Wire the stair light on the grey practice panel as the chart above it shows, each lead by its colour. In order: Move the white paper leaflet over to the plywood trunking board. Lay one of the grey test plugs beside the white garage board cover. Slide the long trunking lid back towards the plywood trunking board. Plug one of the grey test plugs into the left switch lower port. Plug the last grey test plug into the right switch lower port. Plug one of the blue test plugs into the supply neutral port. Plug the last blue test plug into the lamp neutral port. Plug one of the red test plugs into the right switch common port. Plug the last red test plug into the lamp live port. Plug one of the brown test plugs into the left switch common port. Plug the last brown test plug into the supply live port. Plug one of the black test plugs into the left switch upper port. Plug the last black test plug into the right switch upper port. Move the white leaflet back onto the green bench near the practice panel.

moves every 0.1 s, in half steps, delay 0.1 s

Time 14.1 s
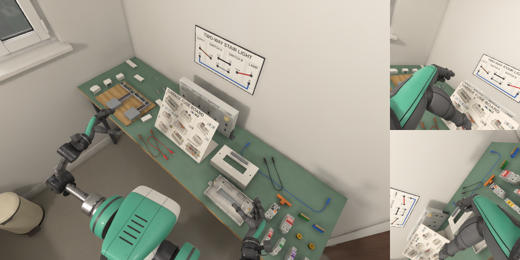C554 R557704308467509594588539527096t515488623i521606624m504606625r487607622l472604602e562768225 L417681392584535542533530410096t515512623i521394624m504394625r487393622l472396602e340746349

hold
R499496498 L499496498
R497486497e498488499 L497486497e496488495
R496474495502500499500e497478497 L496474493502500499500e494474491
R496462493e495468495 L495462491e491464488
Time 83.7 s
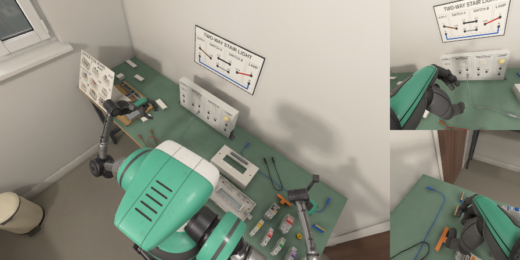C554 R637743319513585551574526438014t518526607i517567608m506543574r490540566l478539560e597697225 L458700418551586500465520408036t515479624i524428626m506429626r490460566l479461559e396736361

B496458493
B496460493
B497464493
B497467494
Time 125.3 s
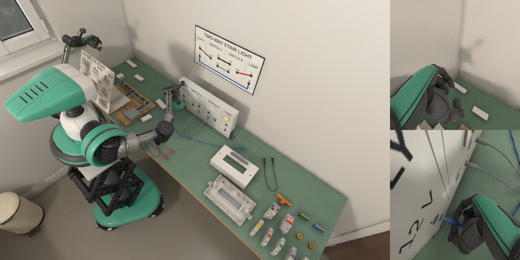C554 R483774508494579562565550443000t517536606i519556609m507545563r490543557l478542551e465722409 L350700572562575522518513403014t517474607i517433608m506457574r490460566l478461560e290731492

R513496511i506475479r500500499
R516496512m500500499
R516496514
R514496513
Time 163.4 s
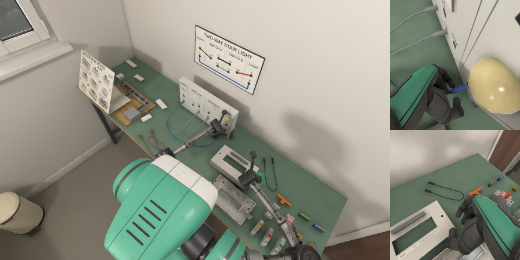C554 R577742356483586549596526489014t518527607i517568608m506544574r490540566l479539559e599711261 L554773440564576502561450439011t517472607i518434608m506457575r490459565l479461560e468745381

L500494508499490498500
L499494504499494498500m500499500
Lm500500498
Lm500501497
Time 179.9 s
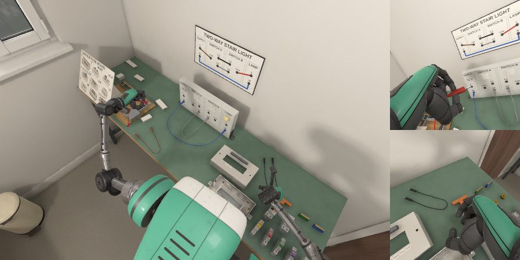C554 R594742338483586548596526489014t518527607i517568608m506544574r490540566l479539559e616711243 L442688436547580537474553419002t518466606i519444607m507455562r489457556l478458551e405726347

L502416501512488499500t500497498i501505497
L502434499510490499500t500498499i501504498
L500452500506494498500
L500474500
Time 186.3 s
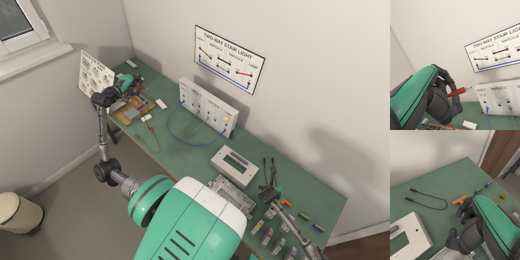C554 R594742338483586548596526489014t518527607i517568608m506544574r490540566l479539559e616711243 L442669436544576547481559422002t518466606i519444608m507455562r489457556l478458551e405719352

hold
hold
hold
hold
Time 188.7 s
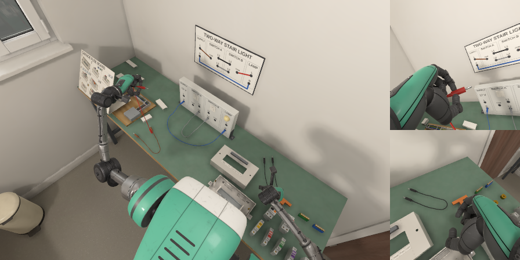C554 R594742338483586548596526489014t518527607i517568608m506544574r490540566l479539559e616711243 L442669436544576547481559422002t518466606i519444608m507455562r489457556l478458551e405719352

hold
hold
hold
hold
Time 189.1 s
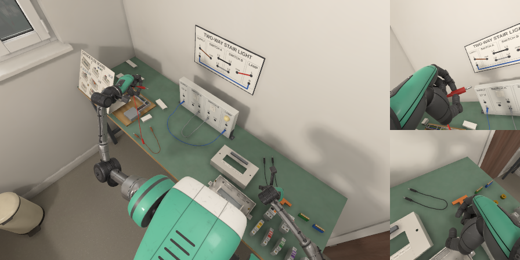C554 R594742338483586548596526489014t518527607i517568608m506544574r490540566l479539559e616711243 L442669436544576547481559422002t518466606i519444608m507455562r489457556l478458551e405719352

hold
hold
hold
hold
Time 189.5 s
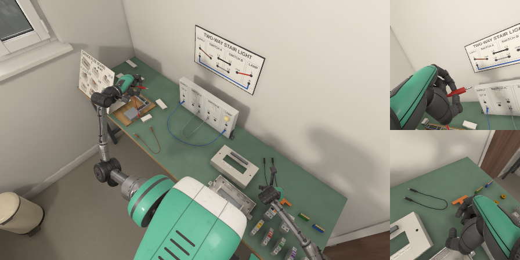C554 R594742338483586549596526489014t518527607i517568608m506544574r490540566l479539559e616711243 L442669436544576547481559422002t518466606i519444608m507455562r489457556l478458551e405719352

hold
hold
hold
hold
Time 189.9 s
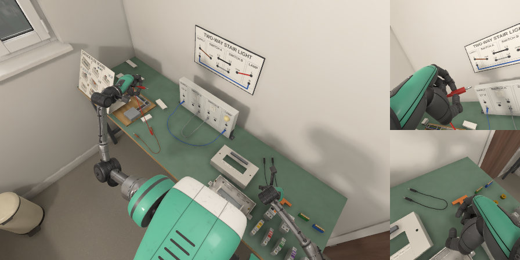C554 R594742338483586548596526489014t518527607i517568608m506544574r490540566l479539559e616711243 L442669436544576547481559422002t518466606i519444608m507455562r489457556l478458551e405719352

hold
hold
Lt501496499
hold
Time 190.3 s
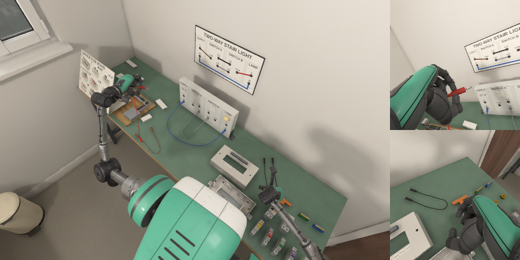C554 R594742338483586548596526489014t518527607i517568608m506544574r490540566l479539559e616711243 L442669436544576547481559422002t518466606i519444608m507455562r489457556l478458551e405719352

hold
hold
hold
hold
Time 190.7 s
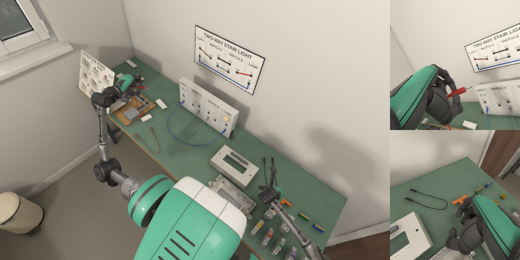C554 R594742338483586548596526489014t518527607i517568608m506544574r490540566l479539559e616711243 L442669436544576547481559422002t518466607i519444607m507455562r489457556l478458551e405719352

hold
hold
hold
hold
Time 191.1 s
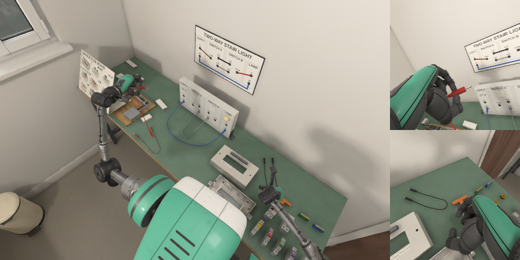C554 R594742338483586548596526489014t518527607i517568608m506544574r490540566l479539559e616711243 L442669436544576547481559422002t519466607i519444607m507455562r489457556l478458551e405719352

Lt501495497
hold
hold
hold
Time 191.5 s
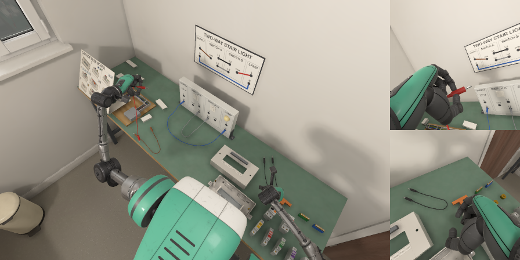C554 R594742338483586548596526489014t518527607i517568608m506544574r490540566l479539559e616711243 L442669436544576547481559422002t519466606i519444607m507455562r489457556l478458551e405719352

hold
hold
hold
hold
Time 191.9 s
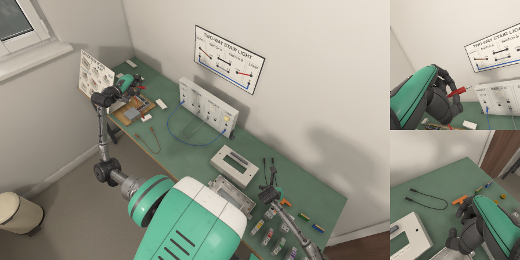C554 R594742338483586549596526489014t518527607i517568608m506544574r490540566l479539559e616711243 L442669436544576547481559422002t519466606i519444607m507455562r489457556l478458551e405719352

hold
hold
hold
hold
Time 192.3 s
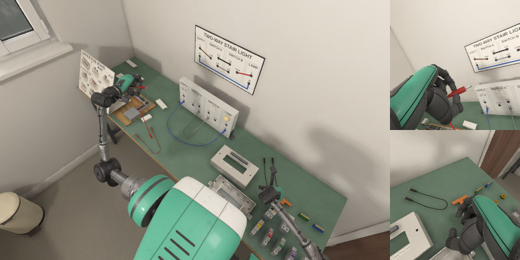C554 R594742338483586549596526489014t518527607i517568608m506544574r490540566l479539559e616711243 L442669436544576547481559422002t519466606i519444607m507455562r489457556l478458551e405719352

hold
hold
hold
hold
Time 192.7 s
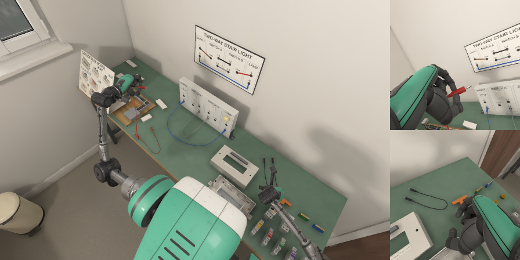C554 R594742338483586548596526489014t518527607i517568608m506544574r490540566l479539559e616711243 L442669436544576547481559422002t519466606i519444607m507455562r489457556l478458551e405719352

hold
hold
hold
hold
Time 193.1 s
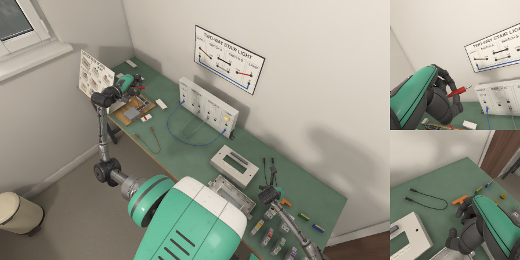C554 R594742338483586548596526489014t518527607i517568608m506544574r490540566l479539559e616711243 L442669436544576547481559422002t519466606i519444607m507455562r489457556l478458551e405719352

hold
hold
hold
hold
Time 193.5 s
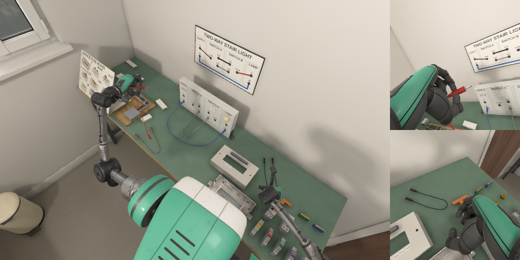C554 R594742338483586549596526489014t518527607i517568608m506544574r490540566l479539559e616711243 L442669436544576547481559422002t519466606i519444607m507455562r489457556l478458551e405719352

hold
hold
hold
hold
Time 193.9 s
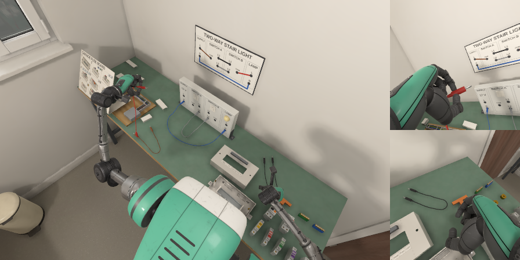C554 R594742338483586548596526489014t518527607i517568608m506544574r490540566l479539559e616711243 L442669436544576547481559422002t519466606i519444607m507455562r489457556l478458551e405719352

hold
hold
hold
hold
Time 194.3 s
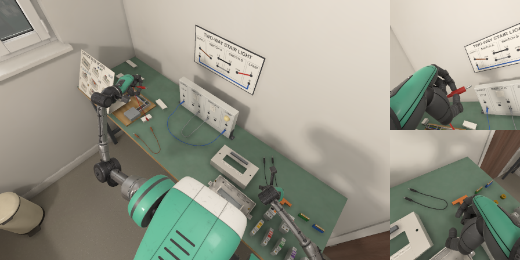C554 R594742338483586548596526489014t518527607i517568608m506544574r490540566l479539559e616711243 L442669436544576547481559422002t519466606i519444607m507455562r489457556l478458551e405719352

hold
hold
hold
hold
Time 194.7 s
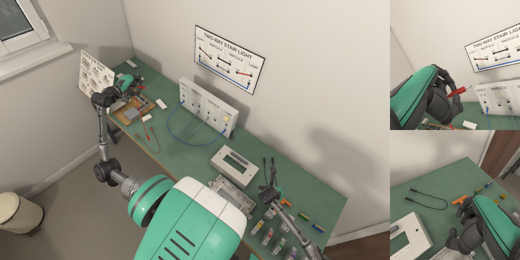C554 R594742338483586549596526489014t518527607i517568608m506544574r490540566l479539559e616711243 L442669436544576547481559422002t519466606i519444607m507455562r489457556l478458551e405719352

hold
hold
hold
hold
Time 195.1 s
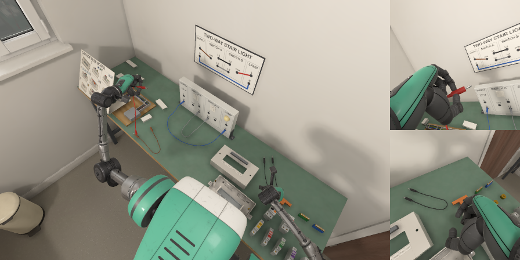C554 R594742338483586548596526489014t518527607i517568608m506544574r490540566l479539559e616711243 L442669436544576547481559422002t519466606i519444607m507455562r489457556l478458551e405719352

hold
hold
hold
hold
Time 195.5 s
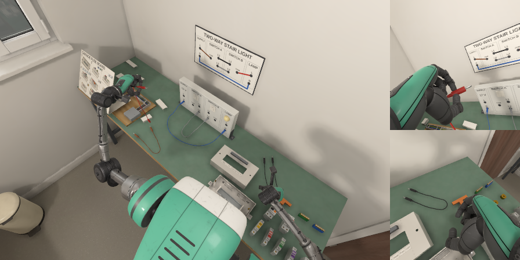C554 R594742338483586548596526489014t518527607i517568608m506544574r490540566l479539559e616711243 L442669436544576547481559422002t519466606i519444607m507455562r489457556l478458551e405719352

hold
hold
L502498499
L511498495502502501500
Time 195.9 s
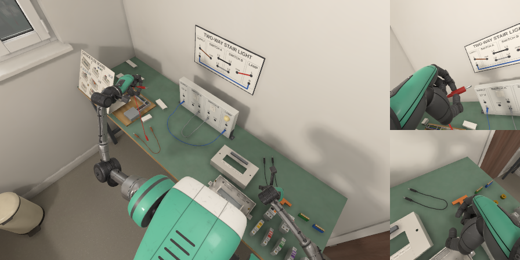C554 R594742338483586549596526489014t518527607i517568608m506544574r490540566l479539559e616711243 L442669436544576547481559422002t519466606i519444607m507455562r489457556l478458551e405719352

L522500490502504501500e496502493
L533502483504508499500
L542502478504512499500
L551502476504514499500
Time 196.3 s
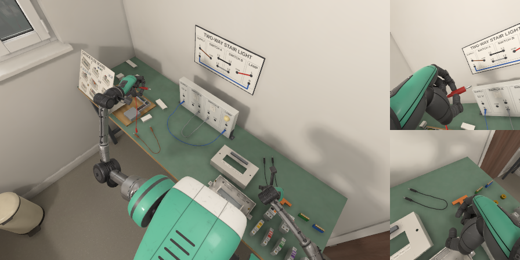C554 R594742338483586549596526489014t518527607i517568608m506544574r490540566l479539559e616711243 L448670434546575547478561424002t519466606i519444607m507455562r489457556l478458551e405721351

L561504471506516500500
L572510466506518500500
L580516460506522498500
L587522454506524498500e500520485
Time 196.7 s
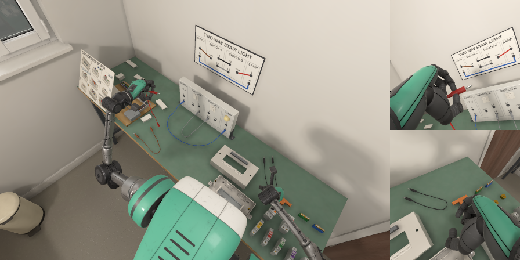C554 R594742338483586548596526489014t518527607i517568608m506544574r490540566l479539559e616711243 L462671427552573544469564430002t519466606i519444607m507455562r489457556l478458551e406724350

L590530451506524498500t499495498i500505498e500520484
L588540451504524499500t499494497i500506497e502524483
L586550452502524499500t500492496i501507496e504526482
L581558453501522502500t501491496i502508496
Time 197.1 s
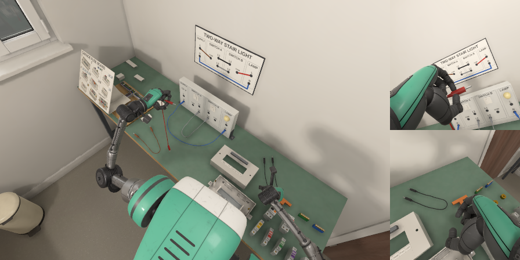C554 R594742338483586548596526489014t518527607i517568608m506544574r490540566l479539559e616711243 L481679416559572537458567439001t518466606i519444608m507455562r489457556l478458551e406729346

L577566456494520502500t501490495i502509495
L574572459488516503500t501492496i501508496
L571576464485512504500t501491495i501509495
L566582470478508504500t501492496i501508496
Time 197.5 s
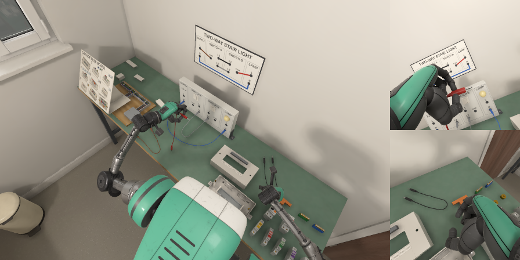C554 R594742338483586548596526489014t518527607i517568608m506544574r490540566l479539559e616711243 L498694406562574525448562441001t518465606i519445608m507455562r489457556l478458551e406732343

L561586479474502505500t501491495i502509495e491486498
L554586492471492506500t501492496i501508496
L546586502466482505500t501491496i501509495
L537580515466474503500t501490495i501510494
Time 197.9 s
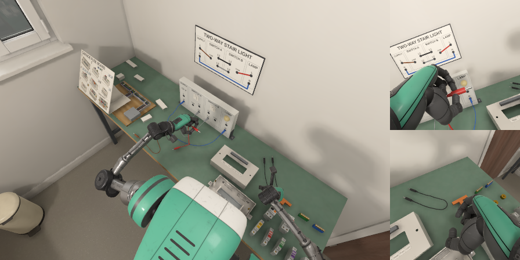C554 R594742338483586549596526489014t518527607i517568608m506544574r490540566l479539559e616711243 L509710402560579512447550432001t518465606i519445608m507455562r489457556l478458551e405730343

L529572523468468503500
L522564529469464502500
L519558532469462502500
L516552535469460502500e511452549
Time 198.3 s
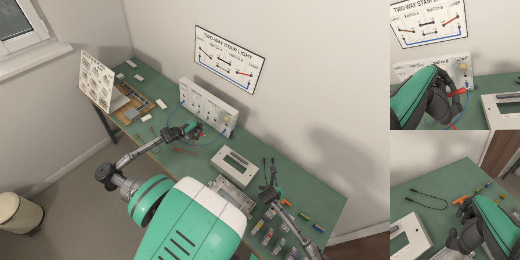C554 R594742338483586548596525489014t518527607i517568608m506544574r490540566l479539559e616711243 L515726406556583504463529412001t518465606i519445608m507455562r489457556l478458551e406725350

L512548538471460502500e514440552
L512546542473460501500e519426555
L514546544473458501500e525394560
L511542547475456499500e542346561
